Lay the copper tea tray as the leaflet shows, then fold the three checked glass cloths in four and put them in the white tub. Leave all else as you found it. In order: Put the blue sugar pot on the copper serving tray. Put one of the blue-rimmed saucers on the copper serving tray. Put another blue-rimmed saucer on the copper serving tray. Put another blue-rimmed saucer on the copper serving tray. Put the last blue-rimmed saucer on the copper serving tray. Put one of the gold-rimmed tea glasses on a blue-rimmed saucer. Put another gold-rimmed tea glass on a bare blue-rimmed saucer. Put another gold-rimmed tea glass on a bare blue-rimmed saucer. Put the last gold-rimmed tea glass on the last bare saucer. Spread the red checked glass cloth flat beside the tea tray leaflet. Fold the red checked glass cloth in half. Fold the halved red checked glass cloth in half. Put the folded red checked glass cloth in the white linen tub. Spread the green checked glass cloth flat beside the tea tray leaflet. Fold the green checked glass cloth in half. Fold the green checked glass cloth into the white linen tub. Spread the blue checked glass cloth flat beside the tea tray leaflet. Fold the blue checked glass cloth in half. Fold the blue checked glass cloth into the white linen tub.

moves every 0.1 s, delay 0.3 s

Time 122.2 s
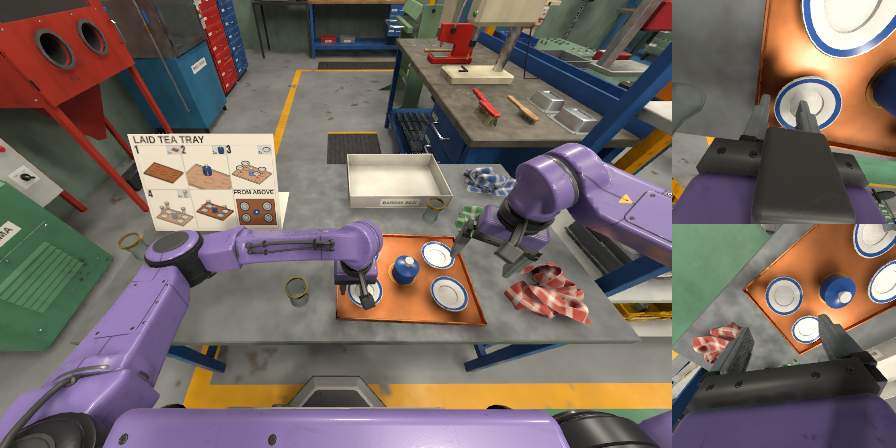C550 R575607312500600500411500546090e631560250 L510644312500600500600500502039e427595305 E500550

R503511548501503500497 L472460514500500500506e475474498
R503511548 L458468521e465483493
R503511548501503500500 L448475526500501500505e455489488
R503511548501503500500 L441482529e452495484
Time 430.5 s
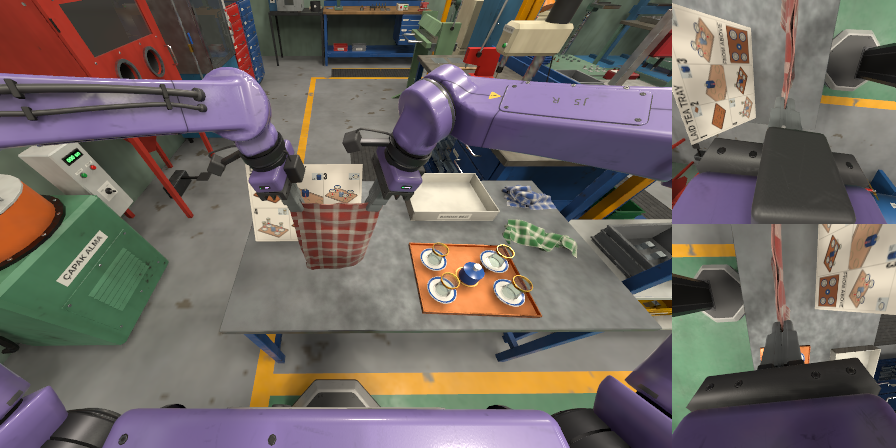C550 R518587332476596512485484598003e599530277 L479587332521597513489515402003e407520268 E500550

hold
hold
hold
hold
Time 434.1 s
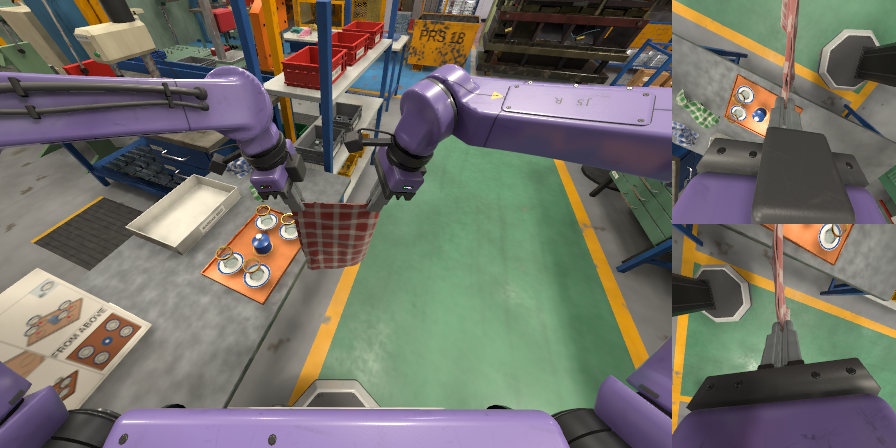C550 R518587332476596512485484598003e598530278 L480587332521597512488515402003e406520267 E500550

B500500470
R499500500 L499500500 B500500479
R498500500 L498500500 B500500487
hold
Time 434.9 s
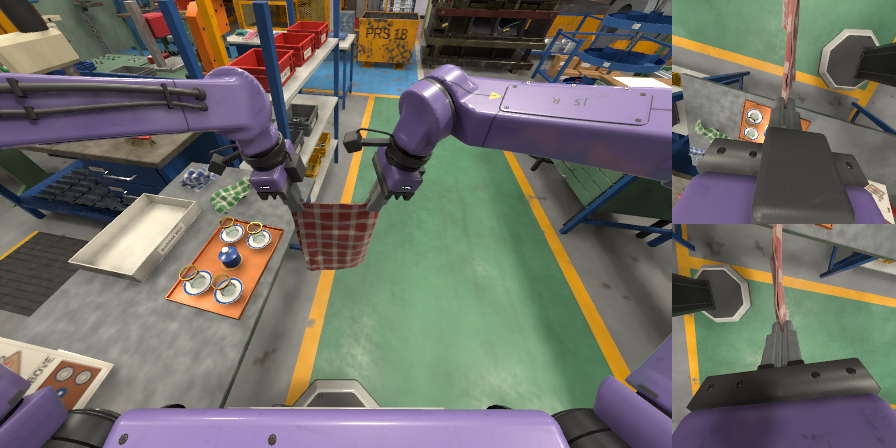C550 R518587332476596512485484598003e599530277 L479587332521597512488515402003e407520269 E500550

B549500500
R500502505499500500500 B557500500
B564500500
B568500500
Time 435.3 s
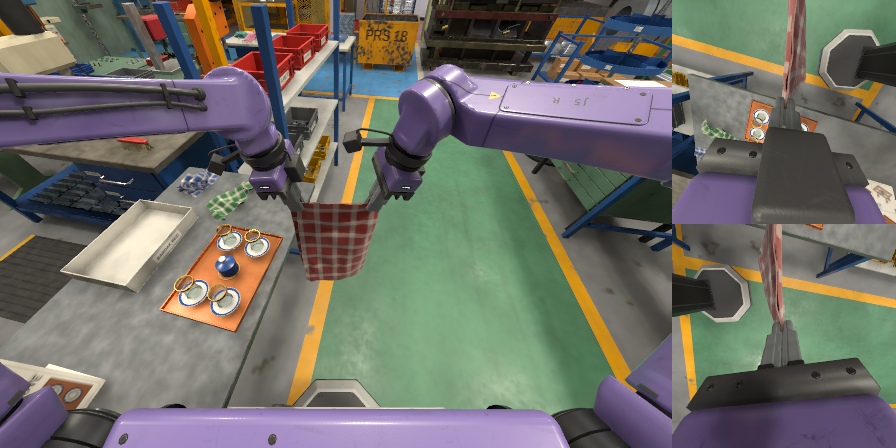C550 R518587333476596512485484598003e599530275 L479587332521597513488516402003e407520267 E500550

B571500500
R500500501 B572500499
B571500499
B568500499
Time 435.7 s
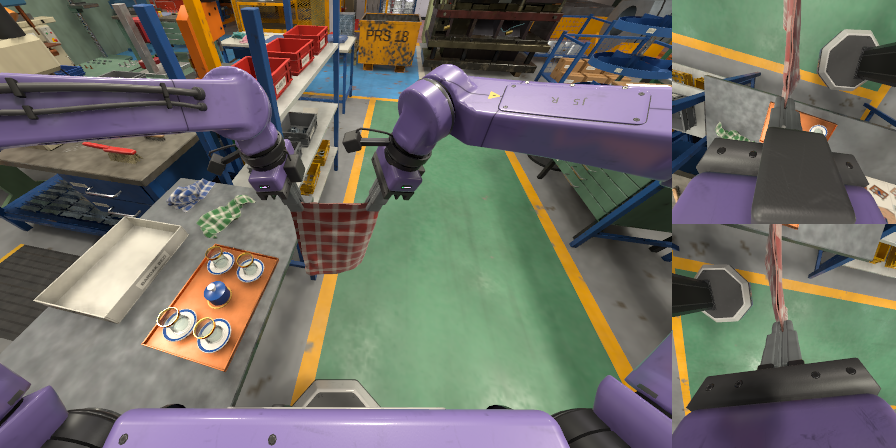C550 R518587333476596512485484598003e599530274 L479587332521597512488515402003e407520265 E500550

B564500500
B557500500
B548500500
B538500500
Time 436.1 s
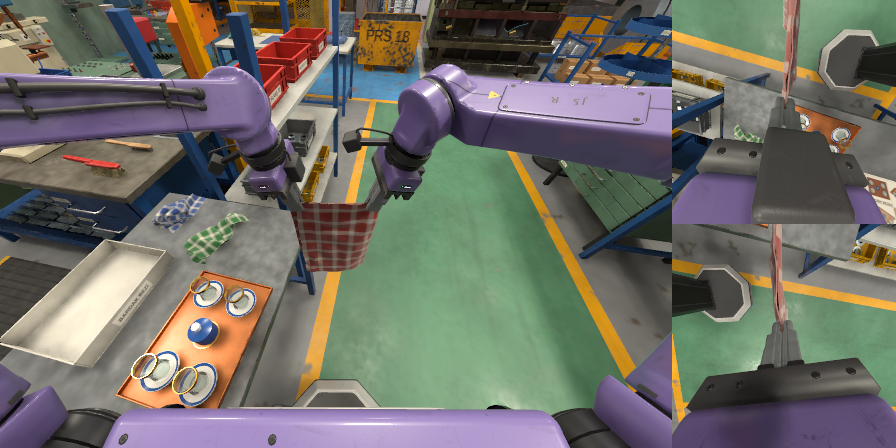C550 R518587332476596511485485598003e599530273 L479587332521597512488515402003e407520265 E500550

B528500500
B517500500
B507500501
B503500505
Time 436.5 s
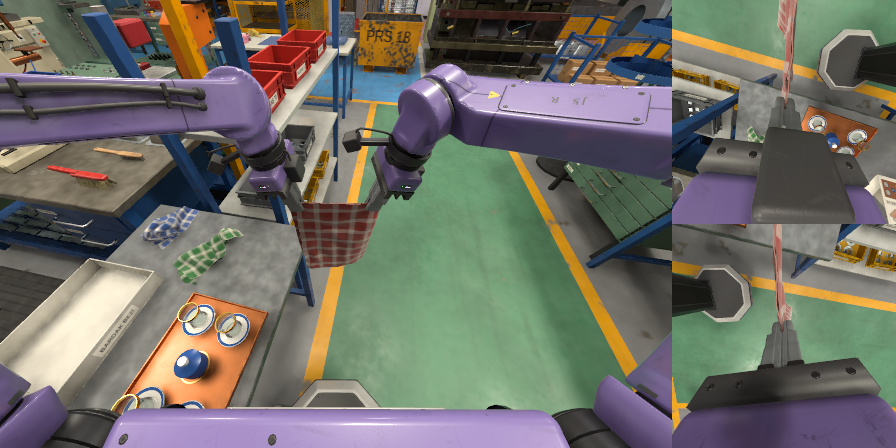C551 R518587332476596511485485598003e599530274 L479588332521597512488515402003e407520266 E500550

B504500513
B507500522
B510500531
B514500538
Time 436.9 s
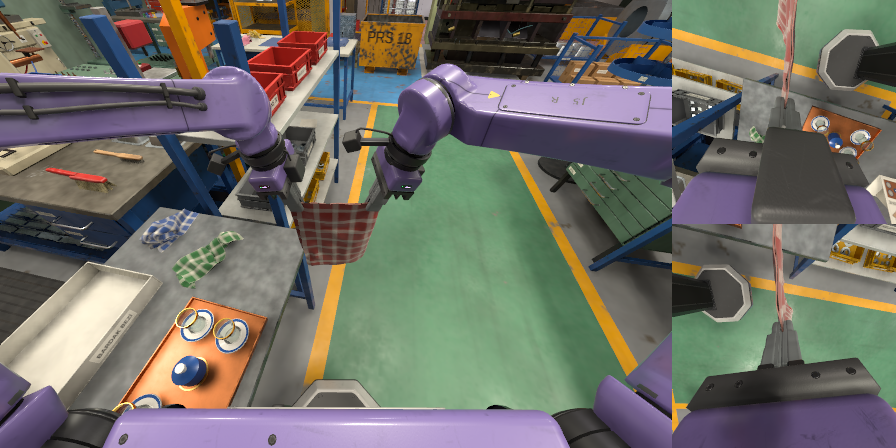C550 R518587333476596512485484598003e599530277 L479587332521597512488515402003e407520269 E500550

L498501501 B517501546
R499500500 L498500500500499500500 B519501553
B521501560
R498500499 B523501565
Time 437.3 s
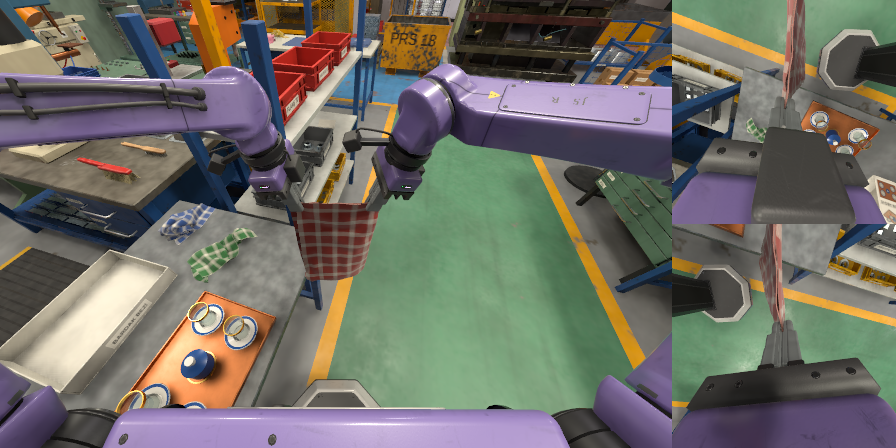C550 R518587332476596512485484598003e600530274 L479587332521597512488515402003e408520269 E500550

L499500500 B526502571
B527502576
R498500501 B529502580
B530502583
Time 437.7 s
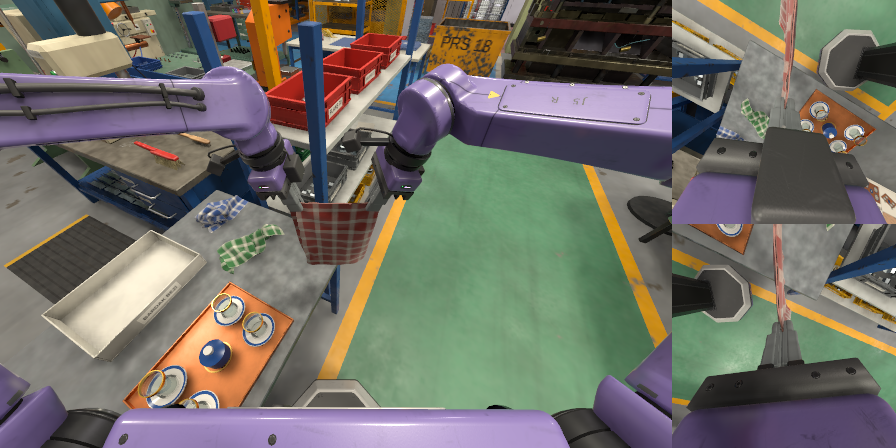C550 R518587332476596512485484598003e600530273 L479587332521597513489515402003e408520270 E500550

R499499499500499500500 B531502586
B532503588
R499500500 B532503590
B533503590
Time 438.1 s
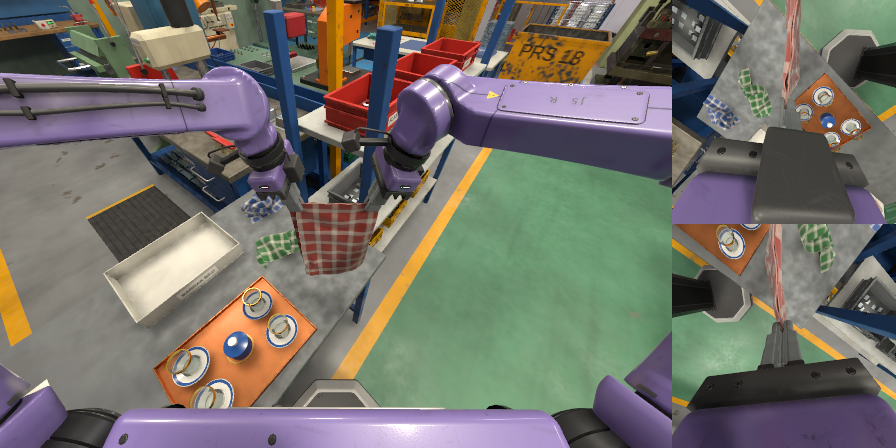C550 R517587332476596512485485598003e600530272 L479587332521597512489515402003e408520269 E500550

L498500500 B532503589
B532503588
B531503587
B530503583
